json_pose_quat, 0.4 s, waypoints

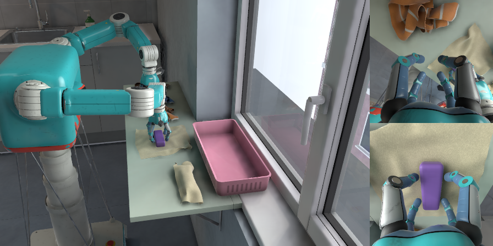R 444 -5 27, -1 -1 -100, -72 69 0, 68, tips 0 -40 123, 41 0 123, 0 41 123, -41 0 123. L 428 161 137, -2 0 -100, 100 -1 -2, 39, tips 0 26 123, 27 0 123, 0 -26 123, -26 0 123. Base. Camera 335 -1285 768, 15 87 -47, 98 -18 -1
{"right": {"position": [0.444, -0.005, 0.027], "rotation": [0.005, 0.392, -0.920, 0.002], "gripper": 0.068, "thumb": [0.000, -0.040, 0.123], "index": [0.041, 0.000, 0.123], "middle": [0.000, 0.041, 0.123], "ring": [-0.041, 0.000, 0.123]}, "left": {"position": [0.428, 0.161, 0.137], "rotation": [0.006, -0.709, -0.705, 0.006], "gripper": 0.039, "thumb": [0.000, 0.026, 0.123], "index": [0.027, 0.000, 0.123], "middle": [0.000, -0.026, 0.123], "ring": [-0.026, 0.000, 0.123]}, "base": [0.000, 0.000, 0.000]}

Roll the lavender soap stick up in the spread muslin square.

{"right": {"position": [0.441, -0.008, 0.061], "rotation": [0.004, 0.400, -0.917, 0.002], "gripper": 0.039, "thumb": [0.000, -0.025, 0.121], "index": [0.024, 0.000, 0.120], "middle": [0.000, 0.023, 0.120], "ring": [-0.023, 0.000, 0.120]}, "left": {"position": [0.417, 0.157, 0.128], "gripper": 0.018, "thumb": [0.000, 0.021, 0.122], "index": [0.019, 0.000, 0.121], "middle": [0.000, -0.019, 0.122], "ring": [-0.019, 0.000, 0.121]}}
